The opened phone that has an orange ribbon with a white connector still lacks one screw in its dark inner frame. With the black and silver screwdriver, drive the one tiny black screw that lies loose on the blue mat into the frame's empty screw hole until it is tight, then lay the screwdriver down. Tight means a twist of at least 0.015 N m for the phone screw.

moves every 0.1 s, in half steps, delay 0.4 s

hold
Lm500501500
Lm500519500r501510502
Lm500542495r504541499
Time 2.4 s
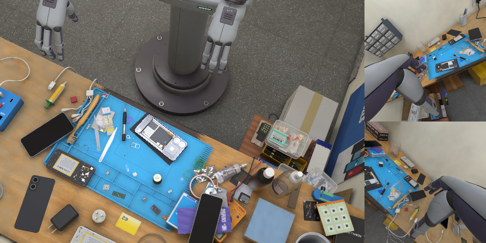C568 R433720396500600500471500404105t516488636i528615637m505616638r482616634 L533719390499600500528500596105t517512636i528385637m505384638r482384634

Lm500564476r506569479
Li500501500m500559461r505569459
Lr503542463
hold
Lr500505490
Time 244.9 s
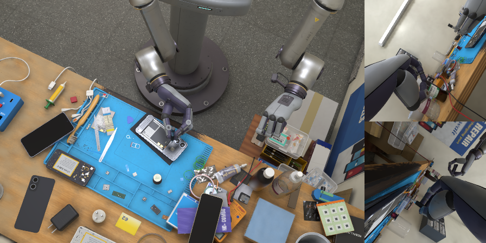C568 R509770346486511402599506487004t515538637i523560637m506559636r488557633 L578760339486570430564560547000t516458612i523445613m506468579r489472570

Lt501499500i500501500
Lt500502501i500498501m500501495r500501496
Lt500503501i500498501m500499500r500501500
Lm500499504r500500503
Lt501499499i500501499m500499507r500499506
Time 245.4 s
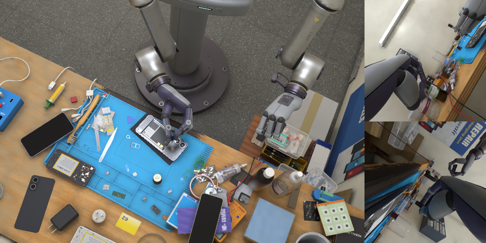C568 R509770346486511402599507487004t515538637i523560637m505559636r488557633 L578760339486570430564560547000t516456611i523446611m505468583r489472574

Lt501494496i499505496
R500502500 Lt502490495i500508494m500500499r500499500
R500504500 Lt501492496m500500496r500500496
R499504498 Lt501497499i500502499m500501495
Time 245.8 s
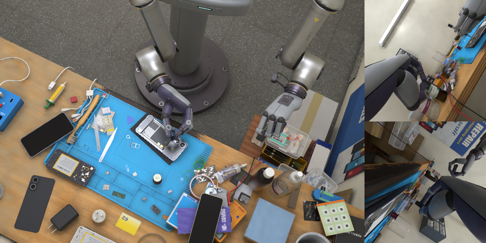C568 R509770346486511402599507487004t515538637i523560637m506559636r488557633 L578760339486570430564560547000t516458612i524444613m505468581r489472572

Lt500502501i500498502m500501495r500501496
Lm500500497r500501498
Lt500502501i500498501m500499502r500500502
Lm500499506r500500505
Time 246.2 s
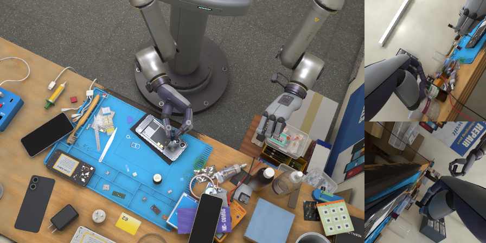C568 R509770346486511402599507487004t515538637i523560637m505559636r488557633 L578760339486570430564560547000t516456611i523446611m506468583r489471573

Lt501496498i500503497m500499507r500499506
R500506500 Lt502492496i500508495m500500503r500500502
R500508500499500498500 Lt502491495i499508495m500500498r500500497
R499510503500500496500 Lt501495497i499505497m500501495r500500495
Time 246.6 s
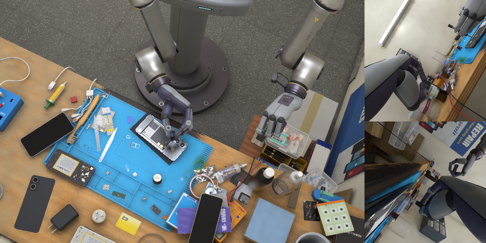C568 R509770345486511402599507487004t515538637i523560637m506559636r488557633 L578760339486570430564560547000t516458612i524444613m505468581r489472572

R497510504 Lt501499500i500500499m500501495r500500495
R497512504503500496500 Lt500502501i500498501m500501495r500501497
R499512503 Li500497501m500500499r500500501
R501512502502500499500 Lt500502500m500499504r500500504
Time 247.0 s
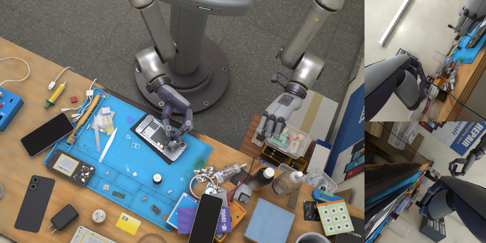C568 R509770345486511402599507487004t515538637i523560637m506559636r488557633 L578760339486570430564560547000t516456611i523446611m505467585r489472575

Lt501499499i500501499m500499507r500499506
Lt501494497i499506497
Lt502491495i500509494m500501500r500500499
R499512503502502499500 Li499507495m500500496r500500496
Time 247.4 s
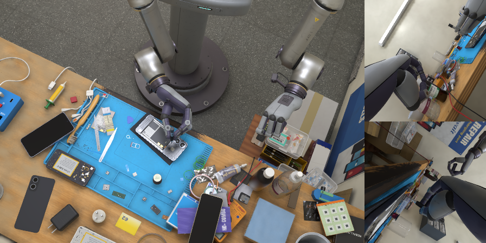C568 R509770346486511402599504487004t515538637i523560637m505559636r488557633 L578760339486570430564561547000t516458612i524444613m506468580r489472571

R502512504502506499500 Lt501497499i500502499m500501495r500500495
R504512503503510501500 Lt500501501i500498501m500501495r500501496
R503512501503516501500 Lt500502501m500500497r500500498
R503512501503518501500 Li500498501m500499502r500500502
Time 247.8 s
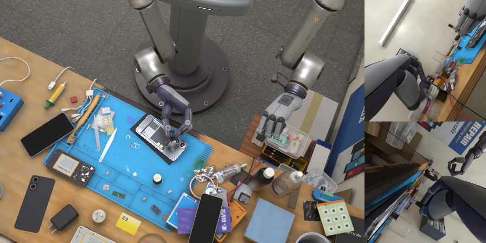C568 R509770345486511402599504486004t515538637i523560637m506559636r488557633 L578760339486570430564561547000t516456611i523446611m505468585r489472575

Lm500499506r500499505
Lt501496498i500503498m500499507r500500506
R502512504504502498500 Lt502492496i500508495m500500503r500500502
Lt502492495i500508494m500500498r500500498
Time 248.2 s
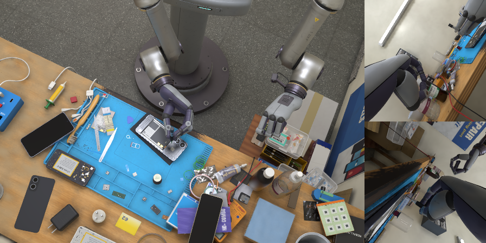C568 R509770345479510403598504479004t515538637i523560637m505559636r488557633 L578760339486570430564560547000t516457612i523445612m506469579r489472570

Lt501495497i499505497m500501495r500500495
Lt501499500i500501500m500501495
R501512502504500500500 Lt500502501i500498502m500501495r500501496
R503512501506502499500 Lt500502501i500497501m500499500r500499500
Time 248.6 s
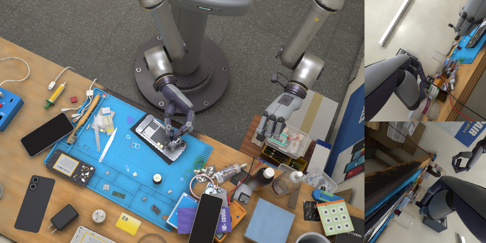C568 R509770345474511404597504474004t515538637i523560637m505559636r488557633 L578760339486570430564560547000t516456611i523446612m505467586r489472576

R503512501505508497500 Li500498500m500499504r500500504
R503512501504512498500 Lt501499499i500501499m500499507r500499506
R504512503502510499500 Lt501494496i499506496r500500504
R502512504 Lt502491495i500509494m500500499r500500499
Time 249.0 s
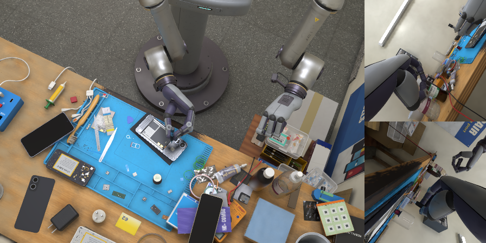C568 R509770345474511404596504474004t514538637i523559637m505559636r488557633 L578760339486570430564560547000t516457612i523445613m506469579r489472570

Lm500500496r500500496
Lt501497499i500502499m500501495r500500495
Lt500501500i500498501m500501495r500501496
R501512502504506498500 Lt500502501i500497502m500500497r500501499
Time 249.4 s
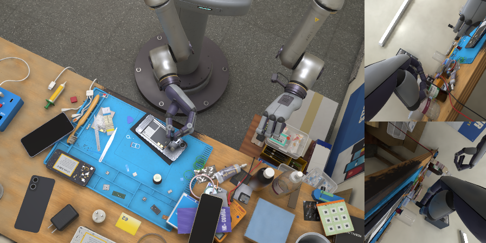C568 R509770345468512406595503468004t514538637i523559637m506559636r488558633 L578760339486570430564560547000t516456611i523446612m505467586r489471576

R503512501504514498500 Li500498501m500500502r500500502
R504512500504520498500 Lm500499506r500499505
R505512502502522499500 Lt501496498i499504497m500499507r500499506
R504512503503516501500t511545476 Lt502492496i499508495m500499503r500500502
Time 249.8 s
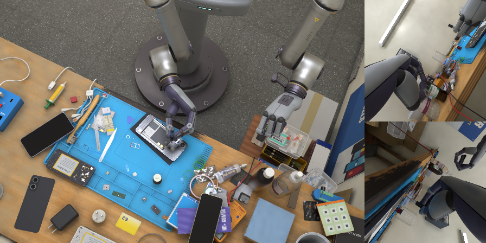C568 R509770345467512406594503467004t514538637i523559637m505559636r488557633 L578760339486570430564560547000t516457611i523445612m505468580r489472570

Lt502491495i499508494m500500498r500500498
Lt502495497i500505497m500501495r500500495
Lt501499500i500501500m500501495r500500495
Lt500502501i500498502m500501495r500501497
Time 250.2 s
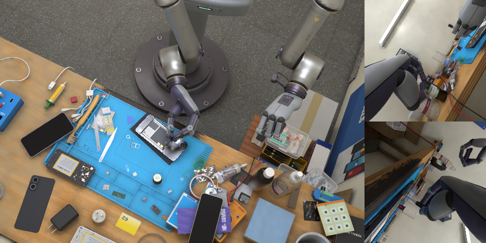C568 R509770345456513411590502456004t514538637i523559637m506559636r488558633 L578760339486570430564560547000t516457612i524444612m506467585r489471575

R503512501502508499500 Li500498501m500499500r500500501
R503512501503516501500 Li500498500m500499504r500500504
R504512500504522500500 Lt501498499i500501499m500499507r500499506
R504512498504524498500 Lt501494497i499505496m500500505r500500504
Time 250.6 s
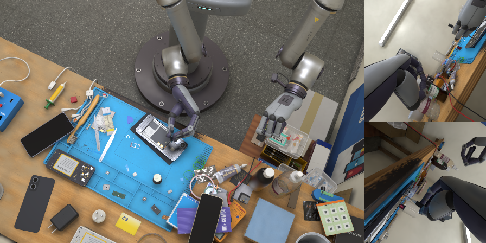C568 R509770345453513413588503453004t515538637i523559637m506559636r488557633 L578760339486570430564560547000t516456611i523446612m505468581r489472571

R504514500502516499500 Lt502492495i500508494m500501500r500500499
Lt501495497i499505496m500501495r500500495
Lt501499500i500501500r500500495
Lt500503501i500498502m500501495r500501496
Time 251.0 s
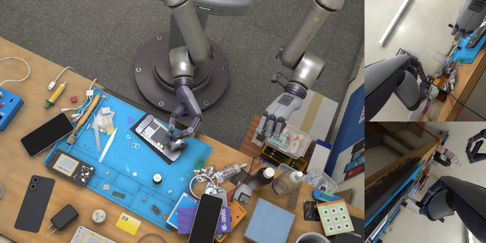C568 R509770345443513419582503443004t515538637i523559637m506559636r488557633 L578760339486570430564560547000t516457612i523445613m505467585r489472575

R502512504504502500500 Li500497501m500499500r500500501
R501512502504508500500 Lm500499504r500500504
R503514501503512501500 Lt501498499i500502499m500499507r500499506
R504514500503520501500 Lt501493497i499506496m500500505
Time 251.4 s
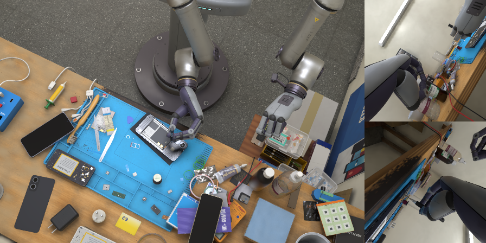C568 R509770344439513422579503439004t515538637i523559637m505559636r488557633 L578760339486570430564560547000t516456611i523446612m506468581r489472571

R504512500504522500500 Lt502490495i499509494m500500499r500500499
R503514501504514498500t512546475m500491496 Lt501494497i499505497m500501495r500500495
Lt501499500i500501500m500501495
Lt500502501i500498502m500501495r500501496
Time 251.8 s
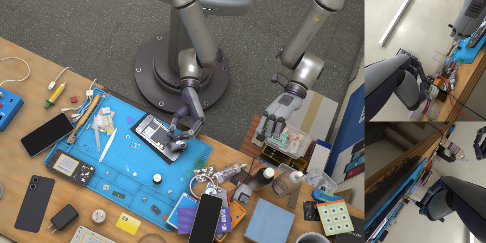C568 R509770344434513426575504433004t515538637i523559637m505559636r488557633 L578760339486570430564560547000t516458612i523445612m505468585r489472575

Li500498501m500499500r500501500
R501514502502502499500 Lm500499504r500500503
R503514501501508502500 Lt501498499i500501499m500499507r500499506
R502514499501516502500 Lt501494497i499505496m500499505
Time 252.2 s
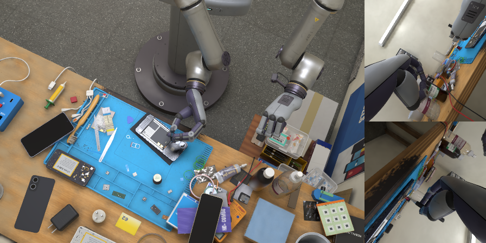C568 R509770344427513432568504427004t515538637i523559637m506559636r488557633 L578760339486570430564560547000t516456612i523446612m505469581r489472571

R504514498502524499500 Lt502491495i500508494m500500499r500499500
R504512498502528499500 Lt501495497i499505496m500501495r500500495
R504512500502518499500t507545475i498474486m500491495 Lt501499500i500501500m500501495
Lt500502501i500498501m500501495r500501497
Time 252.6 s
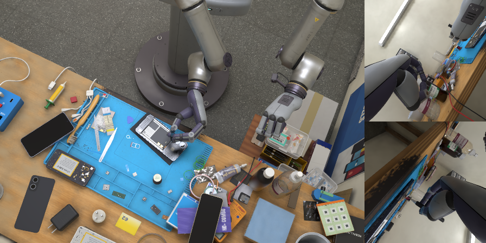C568 R509770344426512434567504425004t515538637i523559637m505559637r488557633 L578760339486570430564560547000t516457612i524444613m506468584r489472574

Lt500503501m500499500r500501500
Lm500499504r500500503
Lt501498499i500502499m500499507r500499505
R500506500 Lt502493496i500506496m500500504r500499504
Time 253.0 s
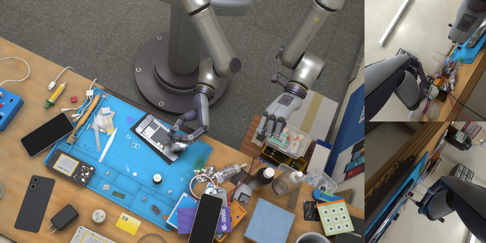C568 R509770344416512448553504415004t518538637i523559637m506559636r488557633 L578760339486570430564560547000t516456611i523446612m505468581r489472571

R502498499 Lt502491495i500508495m500500499r500500499
R502490499 Lt501494497i500505497m500501495r500501496
R500482500502500499500t505545476 Lt500499500i500500499m500501495
R496478502505494497500 Lt500502501i500497501m500501495r500501496
R492480506510488493500 Lm500499500r500499500
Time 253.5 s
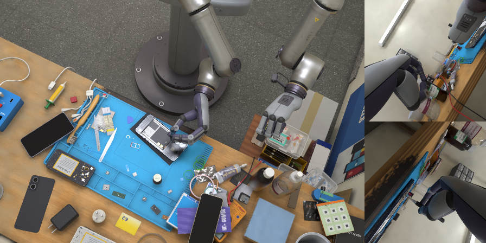C568 R509770344416512448553504415004t518538637i523559637m506559636r488557633 L578760339486570430564560547000t516457612i523445612m506467585r489471575

R485480510514482488500 Lm500499504r500499503
R481478511517478485500t502544476r500497498 Lt501499499i500502499m500499507r500499506
R478478513519478480500 Lt501494497i499506497m500500505r500500504
R474478515520478477500 Lt501491495i499508495m500500499r500500499
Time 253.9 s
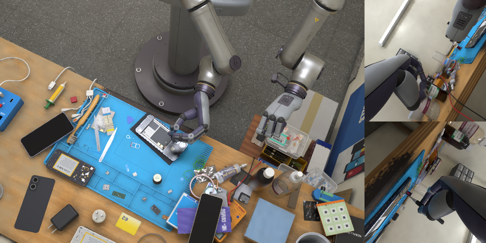C568 R509767344417514446555506417004t520539637i523560638m506559636r488556633 L578760339486570430564560547000t516457612i523445612m505468580r489472571

R475480517519478475500 Lt501494497i500505497m500501495r500500495
R474482515518480473500 Lt501499500i500500499m500501495
R475484512518482473500t502544476r500497499 Lt500502501i500497502m500501495r500501497
R475486512517484476500 Lm500499500r500500501
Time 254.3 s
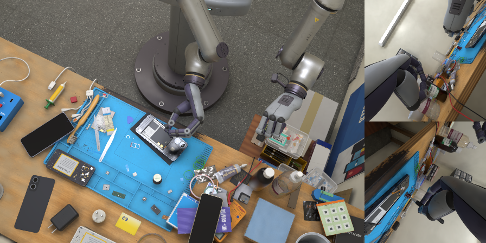C568 R506763346428530437568509427004t519539637i523560638m505559636r488556633 L578760339486570430564561547000t517457611i523445612m506468586r489471576

R475488512517484476500t501543476 Li500499501m500499504r500500503
R475492512517486476500 Lt501499499i500502499m500499507r500499506
R474492511517486476500 Lt501494497i499506496r500500504
R476494510516486479500 Lt502491495i500508494m500500499r500500499
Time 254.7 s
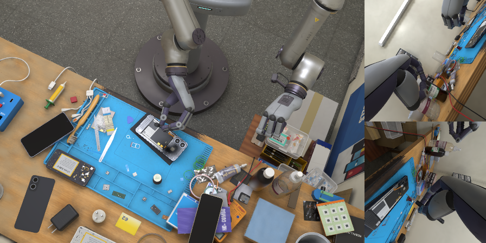C568 R501760349446551433579504439004t519539637i523560638m505559636r488556633 L578760339486570430564561547000t516457612i523445612m505469580r489472571

R474496511516488479500 Lt501494497i499505496m500501495r500500495
R477500511517488480500t501543477i498472485r500495498 Lt501499499i500500499r500500495
R477504511520488481500 Lt500502501i500498501m500501495r500501496
R478504509520488481500 Li500498501m500499500r500500501
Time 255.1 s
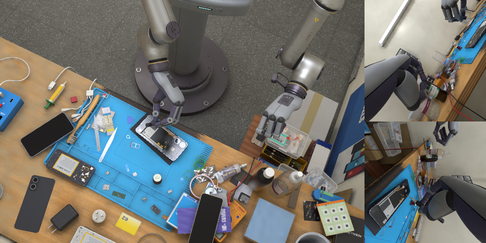C568 R497759352464567436586497448004t518539637i523560638m506559636r488557633 L578760339486570430564561547000t516457611i523446612m506468586r489471576

R478506509518488482500 Lm500499504r500500504
R478508509517490485500t500543477 Lt501499499i500501499m500499507r500499506
R478510509518490487500 Lt501494497i499505497m500500505
R478512509519488489500 Lt502492495i500508494m500500499r500500499
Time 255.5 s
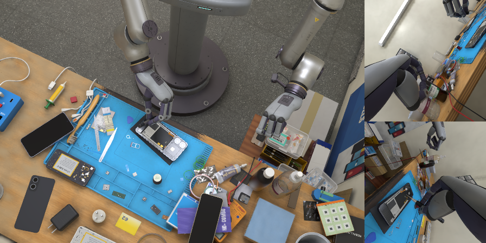C568 R493759355479578442589491455004t518539637i523560638m505559636r488557633 L578760339486570430564561547000t516456611i523446612m506468581r489472571

R477514507521488488500 Lt501495497i500505497m500501495r500500495
R479514508522490489500 Lt501499500i500501500m500501495
R479518508521490492500 Lt500502501i500497502m500501495r500501496
R479518508519488493500t499543477 Lt500502501m500499500r500501500
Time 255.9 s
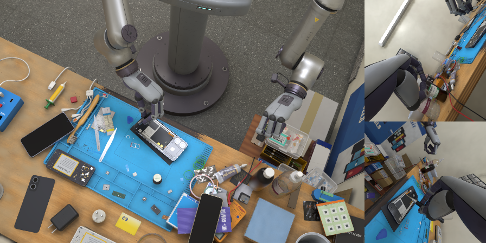C568 R489761357493587452591485460004t518539637i523560638m505559636r488557633 L578760339486570430564561547000t516457611i523445612m505468585r489471575

R481520507519488493500 Lm500499504r500500503
R481522507520490495500 Lt501499499i500501499m500499507r500499506
R481524507521490497500 Lt501494497i499506496m500499504r500499504
R481524507519490497500 Lt501491495i499509494m500500499r500499500
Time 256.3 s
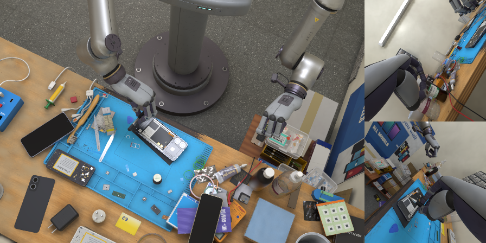C568 R484765360505595468593484466004t518539637i523560638m505559636r488557633 L578760339486570430564560547000t516457612i523445612m505469581r489472571

R483526506518490500500 Lt501492496m500500496r500500496
R484528508518492500500 Lt501497498i500502498m500501495r500501496
R484528508516494501500t498543477m500490495 Lt501501501i500498501m500501495r500501497
R485526505514494502500 Lt500502501i500497501m500500497
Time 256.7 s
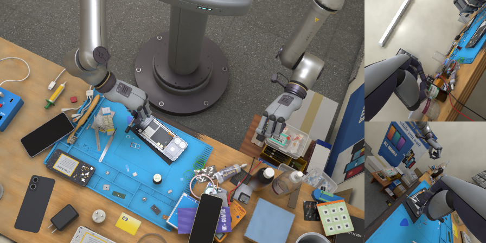C568 R480770363511598483595484472004t517539637i523560637m506560636r488557634 L578760339486570430564560547000t517457611i523445612m505467586r489471575

R491524504511494504500 Lt500502501i500498501m500500502r500500502
R493520504508496503500 Lm500499506r500499504
R496510502 Lt501496498i500504498m500499507r500499505
Lt502492495i500508495m500500503r500500502
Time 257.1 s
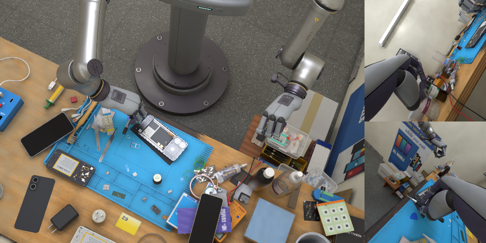C568 R476776365512599496596488476004t517539637i523560637m505560637r488557634 L578760339486570430564560547000t516456611i523446612m505468580r489472571

Lt502491495i500508495m500500498r500500498
Lt501494497i499505497m500501495r500501495
R498500501 Lt501499500i500501500m500501495
R489506505500500496500 Lt500502501i500498501m500501495r500501496
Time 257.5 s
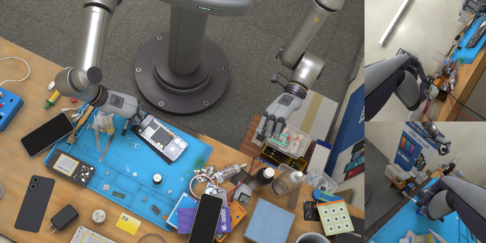C568 R474780366510599503597491478004t517539637i523560637m505560637r488558634 L578760339486570430564560547000t516458612i524444612m506467585r489471575

R481510507500500491500 Li500498501m500499500r500499500
R479514508500500491500 Lm500499504r500499504
R483514506499500494500t498543477r501493497 Lt501498499i500501499m500499507r500499506
R488514503 Lt501494496i500505496
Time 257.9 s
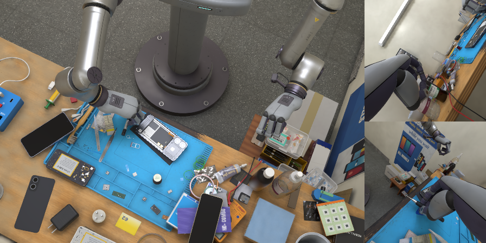C568 R474780366510599503597491478004t517539637i523560637m505560637r488558634 L578760339486570430564560547000t516456611i523446612m505468581r489472571

R495512503 Lt501491495i499508494m500501500r500500499
Lt501495497i500505496m500501495r500501496
Lt501499500i500501500
Lt500502501i500497502m500501495r500501496
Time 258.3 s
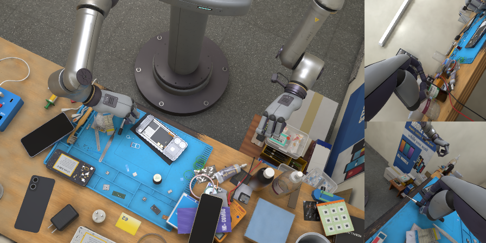C568 R470782367516599503596485478004t516539637i523560637m506560637r488558634 L578760339486570430564561547000t516458612i523444613m505468584r489471574

Lt500503501m500499500r500499500
Rt497531486i498480490m500492496r500495498 Lm500499503r500499502
Rt498510497i500494498m500498499r500499499 Lt500503501i500495501m500498507r500499507
Rt500499500i500501500m500501500r500501500 Lt501507502i501489501m500498512r500499510
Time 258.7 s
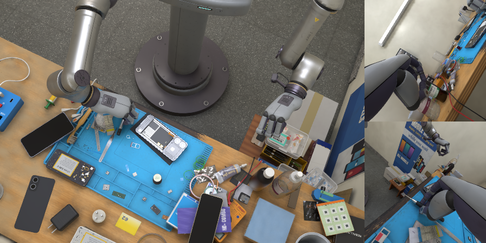C568 R470784368516599503596485478004t516539637i523560637m505560637r488558634 L578760339486570430564560547000t516456611i523446611m506468581r489472572

Rt500499500i500502500m500502500r500501500 Lt500509501i501487501m500497513r500498510
Rt500499499i500502500m500502500r500502500 Lt501507500m500497511r500498510
Rt500499500i500502500m500502500r500503500 Lr500499507
Rt500495499i501506500m500506500r499508500
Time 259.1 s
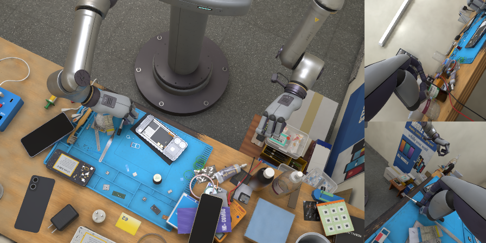C568 R470784368516599503596485478005t516538637i523560637m505560637r488558634 L578760339486570430564560547000t516459612i524443613m506468583r489471574

Rt500496500i501506500m500506500r499509500 Lr500500502
Rt500498500 Lt500499500i500501500
Rt500501500
hold
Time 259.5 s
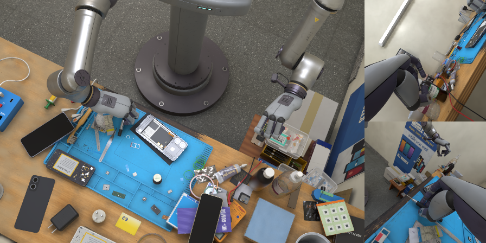C568 R470784368516599503596485478011t517536637i523563638m505563637r487561634 L578760339486570430564560547004t517468613i525430614m505464597r489469586

Rm500501501
hold
hold
R500496500
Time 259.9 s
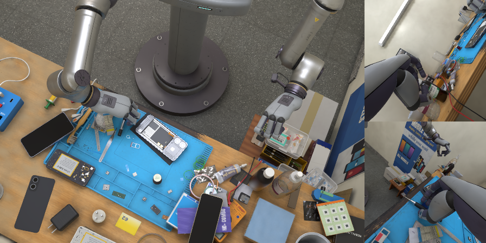C568 R470784368516599503596485478020t516532637i524569638m505568637r487569634 L578760339486570430564560547004t517468613i525430614m505464598r489470588

R500482500
R501462506
R502442521
R501428538
R500422554
R502420564
R502424564
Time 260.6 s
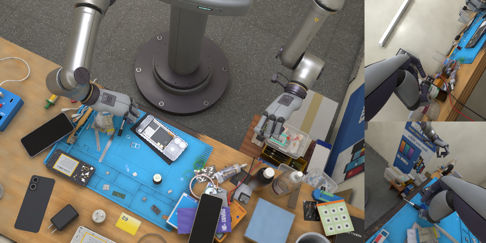C568 R470780368516599503596485478019t516533636i524569638m506570638r487570634 L578760339486570430564560547003t517467613i525431614m506464598r489470588

R503434556502500499500
R501450544
R501466529
R501484515
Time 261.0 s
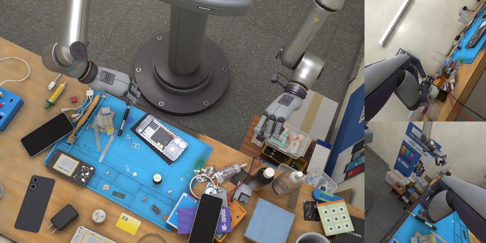C568 R470763379516599502596485478019t516533636i524569638m505570638r487570634 L578760339486570430564561547003t517467613i525431614m505464598r489470588

hold
R500500500
hold
hold
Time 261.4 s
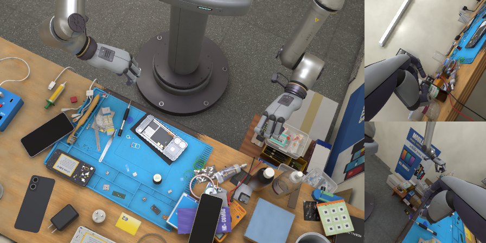C568 R471752388516599502596485477019t516533636i524569638m506570638r487570634 L578760339486570430564561547003t517467613i525431614m506464598r489470588

hold
hold
hold
hold
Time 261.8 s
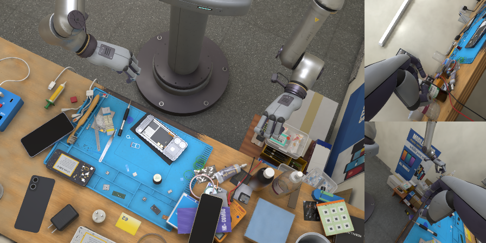C568 R471751389516599503596485478019t516533636i524569638m505570638r487570634 L578760339486570430564560547003t517467613i525431614m505464598r489470588

hold
hold
hold
hold
